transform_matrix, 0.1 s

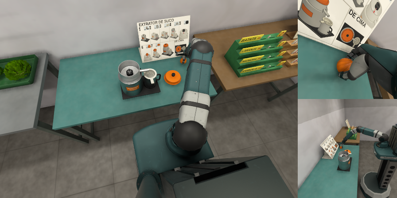R 705 -329 18, 0 0 -100, 88 -47 0, 46, tips 15 16 124, 21 78 125, 4 78 125. Base. Head -14 63. Camera 2 157 848, 44 -11 -89, -25 -97 0
matrix: 0.475 0.880 -0.003 0.705 0.880 -0.475 0.003 -0.329 0.001 -0.004 -1.000 0.018; gripper: 0.046; thumb: 0.015 0.016 0.124; index: 0.021 0.078 0.125; middle: 0.004 0.078 0.125
base: 0.000 0.000 0.000
head: -0.248 1.098

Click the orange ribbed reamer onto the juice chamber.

matrix: 0.475 0.880 0.006 0.705 0.880 -0.475 0.001 -0.328 0.004 0.005 -1.000 0.047; gripper: 0.031; thumb: 0.016 0.036 0.121; index: 0.020 0.064 0.123; middle: 0.004 0.071 0.124
